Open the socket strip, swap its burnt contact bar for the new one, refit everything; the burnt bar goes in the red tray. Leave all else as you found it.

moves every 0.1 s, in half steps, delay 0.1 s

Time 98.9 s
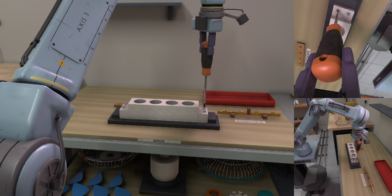C519 R548535449500600502537502407031e486484396

R507502504500454500500
R512502507500408500500
R514502508502394501500
R511502509502394501500
R509502512500392500500
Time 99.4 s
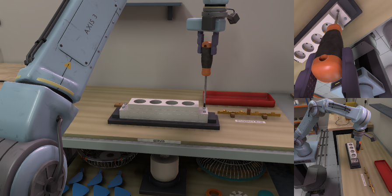C519 R551535450499600501589501455031e492485394

R507502516500390500500
R504502516502392501500
R501502514502390501500
R498502515502392501500
R495502516502390501500
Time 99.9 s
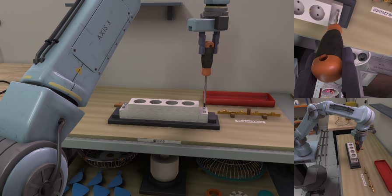C519 R551535454499600500585501553031e498487393

R492502514502390501500
R488502512502390501500
R488502509502392501500
R487502506501390503500
R486502504502388501500
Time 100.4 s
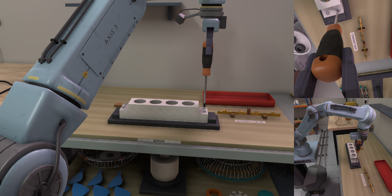C519 R549535456499600499498501600031e501487391

R484502500502386501500
R485502498502388501500
R487502495501386503500
R488502493501386503500e514488473
R490502489502388501500
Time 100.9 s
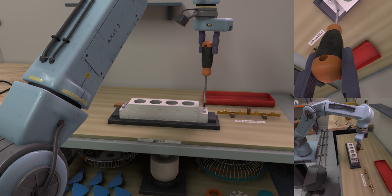C519 R545535455501600499412501547031e503484386

R492502486502390501500
R496502486502394501500
R499502486501394503500
R503502488501392503500
R505502487502396501500
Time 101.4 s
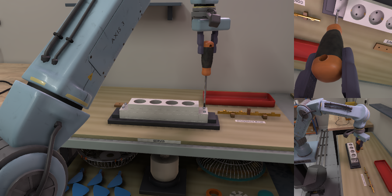C519 R544535451502600500415501448031e506481379

R507502488502398501500
R510502492502398501500
R511502493499400502500
R512502495499402502500
R514502496501402503500e528514489
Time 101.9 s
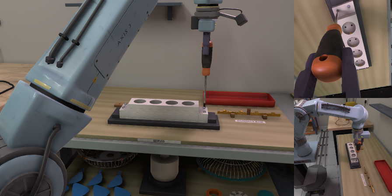C519 R546535449502600501484501401031e509481376

R514500499501408503500e528514491
R510494499502444501500e516508496
R503488499502488501500
R495488501500540500500
R489494503500580500500
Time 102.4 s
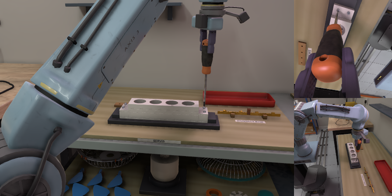C519 R548533449500600502524502403031e513483375

R486498504500596500500
R487498502498598499500
R487500506498598499500
R489500510500600500500
R493500512500600500500
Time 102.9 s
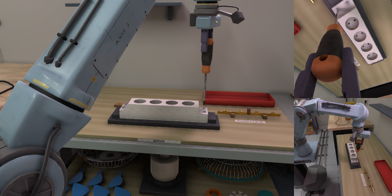C519 R545533450501600501437501423031e507481378

R495500513498604499500
R495500513498608499500e489506519
R499500513498608499500
R504500514498608499500
R505502515500608500500
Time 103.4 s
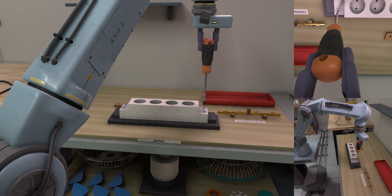C519 R544533454500600499401501513031e504483384

R508500514501610498500
R510500511498610499500
R511500509498610499500
R516500505500612500500
R515500502500614500500
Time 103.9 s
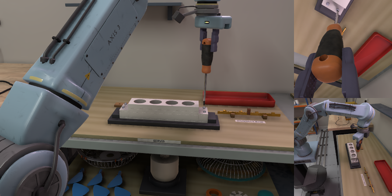C519 R547533457499600499462501592031e502487390

R514500499500612500500
R515500495498608499500
R514500492498606499500e498502503
R512500491500606500500e496496500
R510498487501608498500e491494499
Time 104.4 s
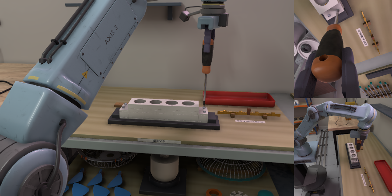C519 R551533455498600500561501579031e501488392

R505500487500606500500
R503500488500608500500
R502498485500608500500
R496498486500606500500
R495500485500606500500
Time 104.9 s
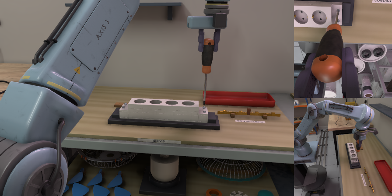C519 R551533452498600502599502490031e496486393

R492500486498606499500
R490500489498608499500
R488500493501606498500
R487500495501598498500
R491506495500562500500
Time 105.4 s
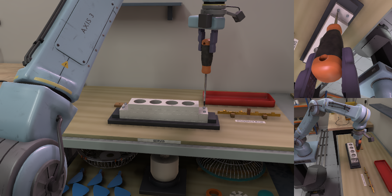C519 R549533449500600502553502415031e489484395

R498512499500522500500
R501510498
hold
R499502502
hold
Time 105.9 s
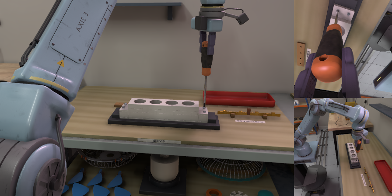C519 R548535449500600502536502407031e486484396

R502502501500492500500
R505502503500458500500
R511502504500420500500
R512502507499404502500
R513502510501400503500
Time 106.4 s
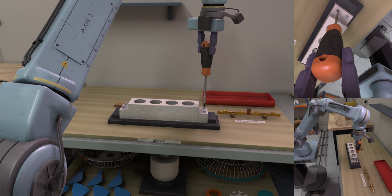C519 R550535449500600502570501428031e488484395

R510504511502398501500
R507504511502398501500
R504504514500400500500
R502504515500400500500
R501504514502400501500
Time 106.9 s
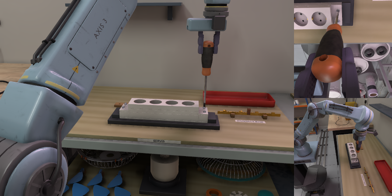C519 R551535453499600501597501524031e497486393

R498504515502402501500
R494504515500398500500
R493502512500408500500e517502494
R496492502
R501482494502506501500
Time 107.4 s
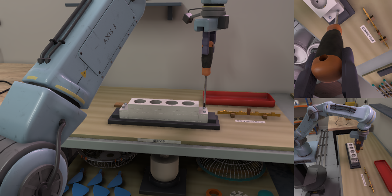C519 R550534455499600500553501585031e501487392

R502482485500552500500
R505492480500584500500
R504498477500598500500
R501498475500604500500
R498498476500604500500
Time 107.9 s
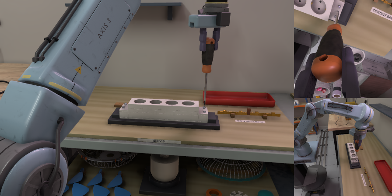C519 R551532450498600501597501525031e497484390

R496500475498606499500
R494500475498604499500
R490498478501604498500
R486500480501602498500
R487504483500596500500
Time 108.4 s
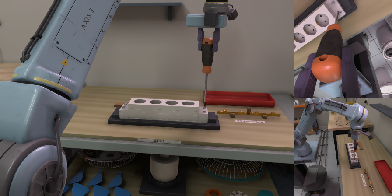C519 R549532444500600502574501433031e487480390

R489506487500576500500e479494499
R492506490500552500500
R496506495500530500500
R498504499
R501500498500502500500
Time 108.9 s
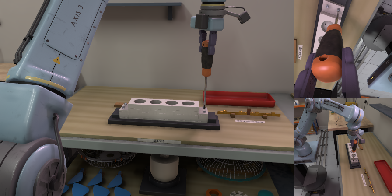C519 R547534442500600502539502408031e484479390

R500498500
hold
hold
R501504498
R501506498
R501510498502502501500
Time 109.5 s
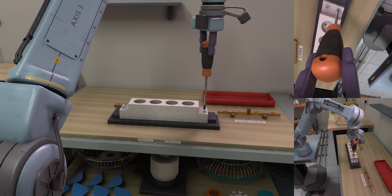C519 R547534441500600502539502408031e484479391

R499512497
R500508500
R499506502
hold
hold
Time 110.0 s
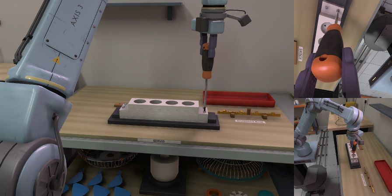C519 R547535441500600503538502407031e483479390

R505506503500454500500
R512506507500408500500
R514506508499394502500
R512506512500392500500
R509506512500390500500
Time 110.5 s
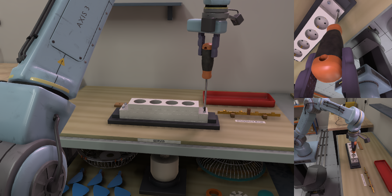C519 R550535442499600502585502448031e490479388

R507506516500392500500
R504506516499390502500
R500504516500392500500
R496504514502392501500
R495504513502390501500
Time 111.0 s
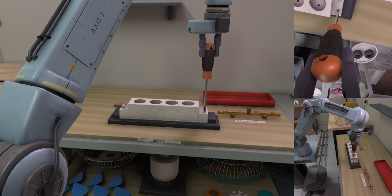C519 R550536446498600500589501545031e496481387

R492504514499390502500
R488504512500390500500
R486504508502388501500
R485504505501386503500
R485504502499388502500e515494483
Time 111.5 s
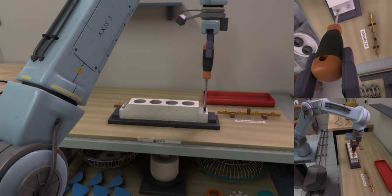C519 R548535449499600499505501600031e499481385

R484504500500388500500
R484504495502386501500
R488504493499386502500
R487504490499384502500
R491504488500388500500
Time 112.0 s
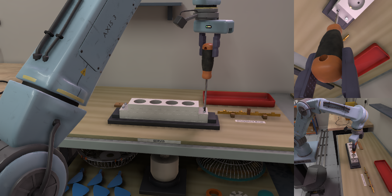C519 R544535448501600498415502552031e501478379

R495504485502392501500
R498504485499392502500
R499504486500394500500
R502504485500394500500
R508504486500394500500
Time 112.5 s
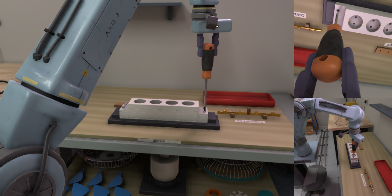C519 R543535444502600500410502456031e504476372

R509504489499396502500e525504478
R511504490500396500500e528506480
R512504491502402501500
R515504495502400501500
R515504498500400500500
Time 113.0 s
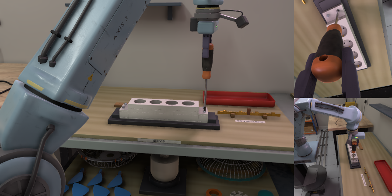C519 R545535441501600502485502401031e510477367

R514502499500408500500
R509496501500440500500
R503488499500486500500
R496488500500538500500
R488494500500578500500
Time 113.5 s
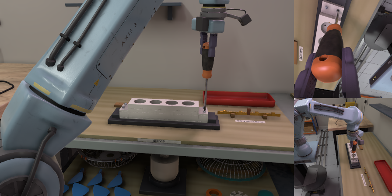C519 R547534441500600502536502407031e513478367

R486500504500594500500
R485498505501596498500
R489500507500598500500
R489500510500600500500e486498515
R491500511498602499500
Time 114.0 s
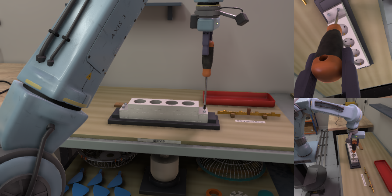C519 R544534442501600502454502411031e507476369

R493500512498604499500
R496500514500602500500
R499500513500602500500
R502500515498606499500
R504500516498608499500
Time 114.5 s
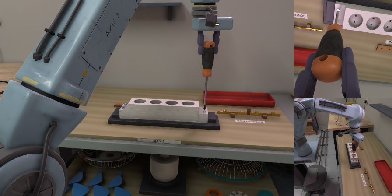C519 R543534446501600500400501498031e502477377

R509500512500612500500
R510500511500612500500
R514500508498612499500e499514521
R513500505498612499500
R515500502500614500500
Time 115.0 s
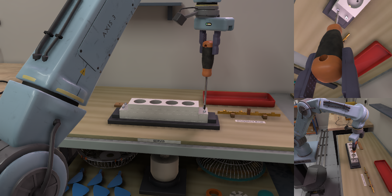C519 R545534449500600498449502586031e500480383

R513500501500612500500
R516500496500612500500
R516500493500612500500
R511500490500610500500
R509500489498610499500
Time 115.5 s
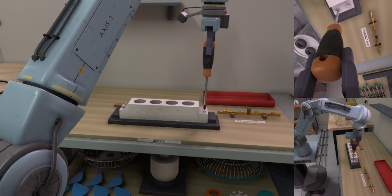C519 R550534448498600500550501586031e498481386

R505500487498608499500
R504500486500606500500
R502498485501606498500e483490497
R498498485500608500500
R495500485500606500500
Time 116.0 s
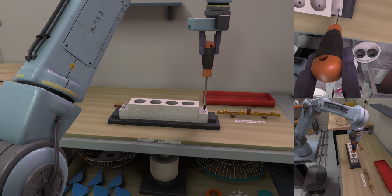C519 R551534444498600501600502502031e493480387

R491500488500608500500
R490500489500608500500
R489500491500606500500
R488500493499600497500
R490506497499564497500
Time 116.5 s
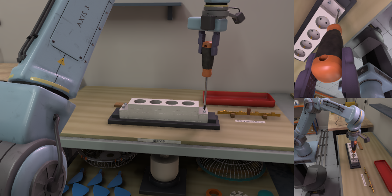C519 R548534441499600503555503416031e484478390

R496512500500522500500
R501510498
hold
hold
R507502504500454500500
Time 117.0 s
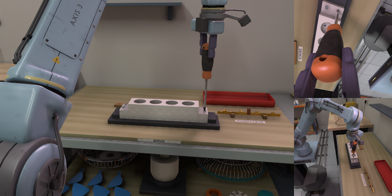C519 R547536441500600503538502408031e483478390

R512504507500410500500
R514504508499392502500
R512504512500390500500
R509504512500392500500
R506504513502392501500
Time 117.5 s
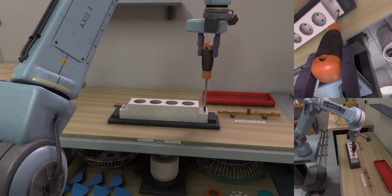C519 R550535443499600502594502466031e491480388

R504504514502390501500
R500504516500390500500
R497504517500392500500
R495504516499392502500
R492504514501390503500
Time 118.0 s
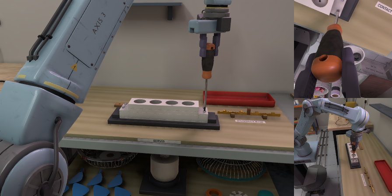C519 R550535447498600500578501563031e497482387

R489504510502388501500
R486504508502386501500
R485504505500386500500
R485504502499386502500
R485504498499384502500
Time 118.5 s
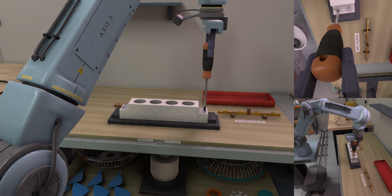C519 R547535449500600499485501599031e499481384

R486504496499386502500
R486504492502388501500
R488504488500384500500e513488470
R491504488500386500500e516490470
R495504485499388502500
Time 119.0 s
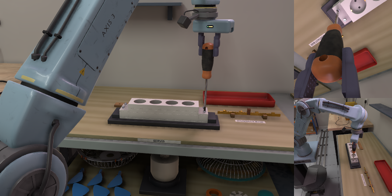C519 R543535447502600499406502534031e502478377

R498504485499390502500
R501504487500392500500
R504504486500394500500
R506504485500394500500
R510504487500396500500
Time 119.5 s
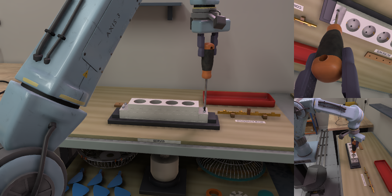C519 R543535443502600501421502439031e505476371

R511504490499398502500
R513504494500398500500
R513504494500400500500
R515504498502400501500
R514502499502404501500e532514489
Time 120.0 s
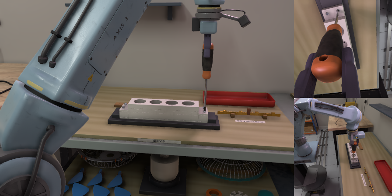C519 R546535441501600502503502400031e510477367

R509496501500440500500
R503488499500484500500
R496488500500538500500
R490494501500578500500
R486500504500594500500
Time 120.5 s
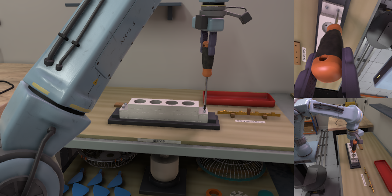C519 R547534441501600502517502402031e510477367

R485498505501598498500
R487498506500598500500
R490500508500600500500
R493500512498602499500
R494498515498602499500
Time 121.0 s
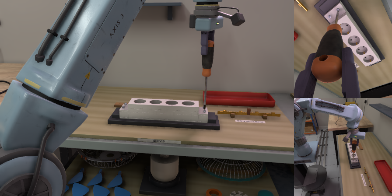C519 R543534443502600501431502428031e504476372

R496500514500602500500e490504520
R499500513500602500500e493506519
R501500514498608499500e491508523
R502502515498610499500
R509500512500610500500
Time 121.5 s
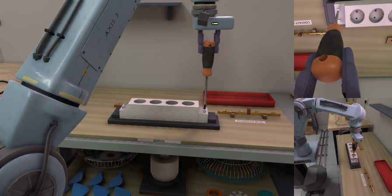C519 R543533447501600499402502519031e502478378

R513500510500610500500
R513500510498610499500
R512500507498612499500
R515500502500612500500
R515500498500614500500
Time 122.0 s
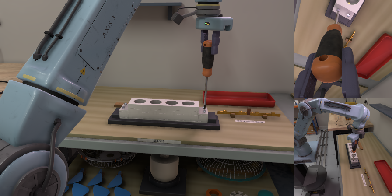C519 R546534449499600498469502595031e500481384

R515500495500612500500
R513500494498610499500
R512500491498608499500
R509502489500608500500
R506500485500608500500e489494498
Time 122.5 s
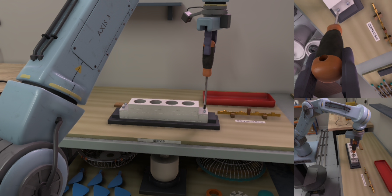C519 R550534448498600500567502574031e497481387

R504498486500606500500e488492497
R502500485500608500500e481492500
R498500485500606500500e475492504
R495498485499606497500e472492504
R493498489499606497500e471492506
